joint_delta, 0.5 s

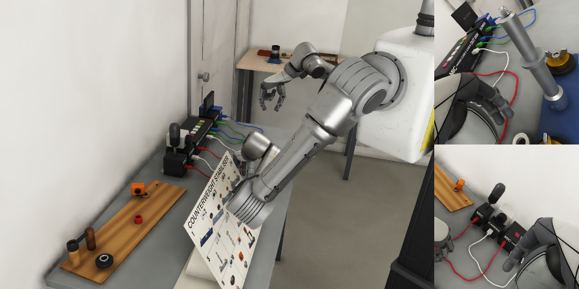R joints 38 37 -44 123 39 -82 31, 580 -81 1099, 0 -1 -100, 78 63 -1, 16, tips 15 28 134, 16 73 135, 7 46 80, -11 43 71. L joints 19 29 -57 104 6 -61 45, 538 77 868, 0 0 -100, -92 40 0, 48, tips 13 -19 134, 26 -83 135, 7 -83 135, -11 -43 71. Torso joints 912. Base. Camera -338 1028 1703, 65 -59 -48, -66 -75 3

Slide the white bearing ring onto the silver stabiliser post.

R500500500500500500500499t500500500i501500500m500500500r500500500 L495494499473493525497490t501494500i500505500m500505500r500500500 B500500500
